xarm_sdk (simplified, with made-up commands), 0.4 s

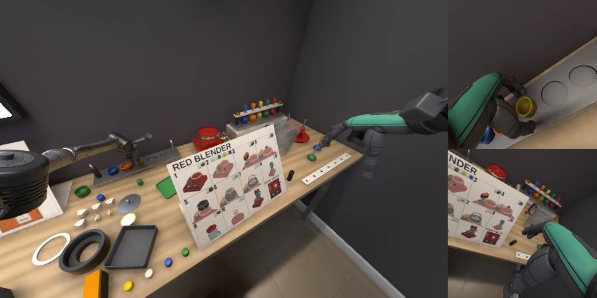R 380 -293 330, -1 0 -100, 97 26 0, 96, tips 15 -12 123, 23 106 124, 6 106 125, -10 40 66, -21 39 60. L 668 438 42, 0 -1 -100, -85 -52 0, 53, tips 15 -14 124, 23 -80 125, 6 -84 125, -10 -40 65, -21 -39 59. Base. Head 0 36. Camera 110 0 573, 78 0 -63, 0 -100 0
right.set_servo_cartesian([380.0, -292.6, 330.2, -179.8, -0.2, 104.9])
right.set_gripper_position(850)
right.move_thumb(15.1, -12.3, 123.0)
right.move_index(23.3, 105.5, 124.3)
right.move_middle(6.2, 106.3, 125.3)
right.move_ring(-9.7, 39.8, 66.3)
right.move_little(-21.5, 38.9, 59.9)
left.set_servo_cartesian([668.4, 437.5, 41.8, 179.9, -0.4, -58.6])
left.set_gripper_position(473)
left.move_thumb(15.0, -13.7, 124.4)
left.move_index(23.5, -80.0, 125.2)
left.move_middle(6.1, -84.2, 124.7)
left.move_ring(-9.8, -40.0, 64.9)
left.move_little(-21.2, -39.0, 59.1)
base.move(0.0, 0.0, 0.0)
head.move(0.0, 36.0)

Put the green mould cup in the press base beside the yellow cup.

right.set_servo_cartesian([380.0, -292.7, 330.3, -179.8, -0.2, 104.9])
right.move_thumb(14.9, -12.0, 123.1)
right.move_index(23.1, 105.6, 124.3)
right.move_middle(5.9, 106.3, 125.3)
right.move_ring(-9.8, 39.8, 66.1)
right.move_little(-21.3, 38.9, 59.9)
left.set_servo_cartesian([668.9, 436.7, 79.0, 179.9, -0.5, -58.6])
left.set_gripper_position(341)
left.move_thumb(15.8, -22.4, 123.7)
left.move_index(23.5, -76.4, 125.2)
left.move_middle(6.3, -78.7, 124.8)
left.move_ring(-9.8, -40.0, 61.9)
left.move_little(-20.2, -39.7, 57.0)
base.move(0.1, 0.1, 0.0)
head.move(-0.2, 35.9)
